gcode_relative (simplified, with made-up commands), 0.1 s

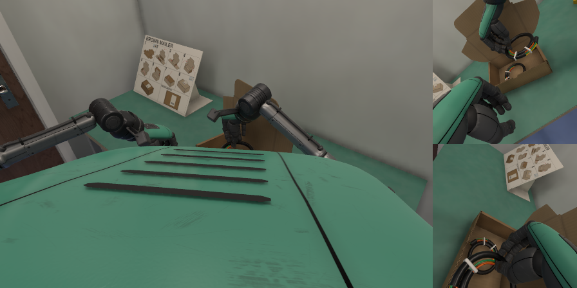R 625 26 158, -1 -1 -100, 88 48 -2, 5, tips 15 36 125, 20 57 125, 3 53 126, -13 49 122, -28 51 109. L 500 202 182, -1 0 -100, -79 61 0, 16, tips 15 -31 124, 21 -62 125, 4 -63 125, -13 -63 122, -27 -65 109. Base. Camera -10 -16 668, 77 11 -63, 11 -99 -5

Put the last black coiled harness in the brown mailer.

T1 G91 G1 X15.4 Y3.6 Z-12.2 A0.2 B-0.2 C0.6 S0.0
T2 G91 G1 X0.0 Y0.0 Z0.0 A0.0 B0.0 C0.0 S16.0
